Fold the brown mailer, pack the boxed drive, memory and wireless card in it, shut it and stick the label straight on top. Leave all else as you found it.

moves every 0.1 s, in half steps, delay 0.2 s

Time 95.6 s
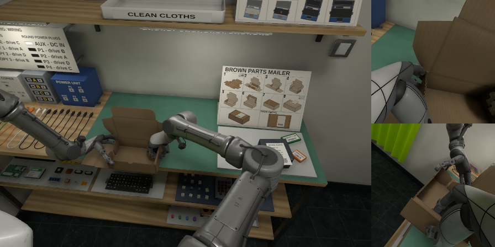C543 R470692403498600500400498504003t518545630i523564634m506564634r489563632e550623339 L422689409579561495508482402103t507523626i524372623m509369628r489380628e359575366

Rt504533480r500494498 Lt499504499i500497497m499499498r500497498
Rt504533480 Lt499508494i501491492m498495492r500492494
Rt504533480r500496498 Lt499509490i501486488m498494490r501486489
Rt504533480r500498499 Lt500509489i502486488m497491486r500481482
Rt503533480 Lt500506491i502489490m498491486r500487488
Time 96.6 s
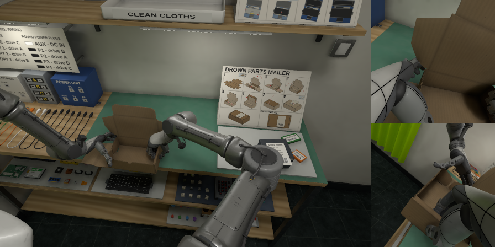C543 R469692403498600500400498504003t518545630i522565635m506564634r489562632e550623339 L423689409579561494508481402103t506536617i525356610m506356610r489357608e360575366

Rt503533480 Lt500502498
Rt503533480r500496499 Lt500501500
Rt503533480 L493498500
Rt503533480 L469492507
Rt503533480r500498499 L445486513t500501499
Rt503533479i499479491r500499500 L427474512
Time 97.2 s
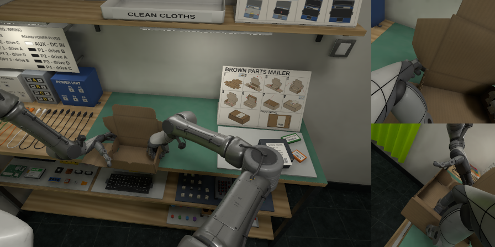C543 R469692403498600500400498504003t518546630i522565635m506564634r489562632e550623339 L421689410579561494508481402103t506538616i525358612m507357612r489357608e357575365

Rt503533479 L427464503500502500500
Rt502533479r500498499 L433450490498506501500e408478454
Rt502533480r500499499 L442442479495510503500e403474443
Rt502533480 L458444467492520505500
Rt502533480r500496499 L473450460489530509500
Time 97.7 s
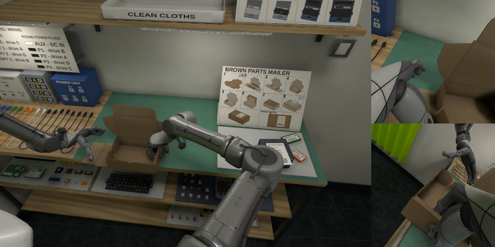C543 R469692403498600500400498504003t518546630i522565635m506564634r489563632e550623339 L404679409578562490505479402103t506539615i525358612m507357612r489357608e335570355

Rt502533479 L479456454486534511500
Rt502533479 L481456455486534511500
Rt502533479r500499500 L482458457487534513500
Rt502533479r499500500 L486460459487534513500
Rt502533479 L497468462491532512500
